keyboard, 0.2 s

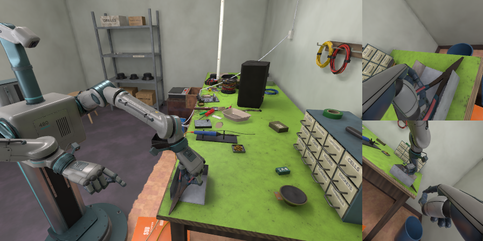R -251 455 425, 36 93 -8, 90 -37 -23, 0, tips 33 78 94, 29 110 116, 6 29 74, -8 26 69, -19 29 64. L 22 494 494, -1 99 14, -78 -9 62, 0, tips 17 -38 105, 19 -57 104, 7 -32 70, -8 -29 64, -17 -31 57. Camera 521, -1 44 90, 100 3 0

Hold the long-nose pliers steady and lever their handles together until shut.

L> f10 w1
